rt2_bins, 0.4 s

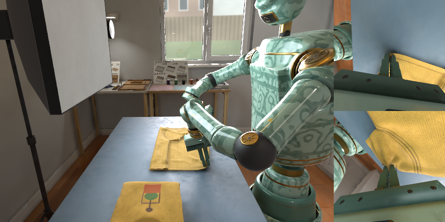R 310 -196 32, -48 0 -87, 81 -39 -45, 4. L 379 128 30, -25 0 -97, 97 1 -25, 4. Base. Camera 491 846 461, 4 -95 -30, -100 -4 -2

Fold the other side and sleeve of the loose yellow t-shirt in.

0 143 127 131 148 156 157 255 130 128 131 126 151 128 241 128 128 128
